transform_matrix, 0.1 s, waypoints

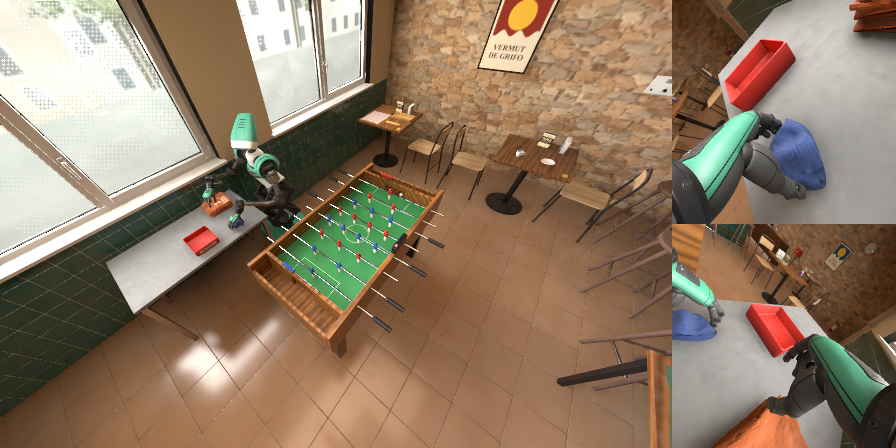R 528 -29 155, 16 14 -98, 75 63 21, 41, tips 15 8 124, 15 85 126, 6 44 74, -10 40 66, -21 39 59. L 464 200 19, 1 0 -100, -99 13 -1, 92, tips 15 8 124, 21 -97 125, 4 -102 125, -13 -101 122, -28 -101 104. Base. Camera 635 1816 1436, -41 -53 -74, -74 67 -6
right matrix: -0.643 0.749 0.162 0.528 0.766 0.628 0.136 -0.029 0.000 0.212 -0.977 0.155; gripper: 0.041; thumb: 0.015 0.008 0.124; index: 0.015 0.085 0.126; middle: 0.006 0.044 0.074; ring: -0.010 0.040 0.066; little: -0.021 0.039 0.059
left matrix: -0.127 -0.992 0.009 0.464 -0.992 0.127 -0.001 0.200 0.000 -0.010 -1.000 0.019; gripper: 0.092; thumb: 0.015 0.008 0.124; index: 0.021 -0.097 0.125; middle: 0.004 -0.102 0.125; ring: -0.013 -0.101 0.122; little: -0.028 -0.101 0.104
base: 0.000 0.000 0.000

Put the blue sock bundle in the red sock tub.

right matrix: -0.642 0.749 0.167 0.528 0.767 0.627 0.137 -0.029 -0.002 0.216 -0.976 0.155; middle: 0.007 0.042 0.073; ring: -0.010 0.040 0.065
left matrix: -0.127 -0.992 0.009 0.464 -0.992 0.127 -0.001 0.200 0.000 -0.010 -1.000 0.018; gripper: 0.068; thumb: 0.015 -0.006 0.124; index: 0.021 -0.084 0.125; middle: 0.004 -0.088 0.125; ring: -0.013 -0.089 0.122; little: -0.028 -0.096 0.106
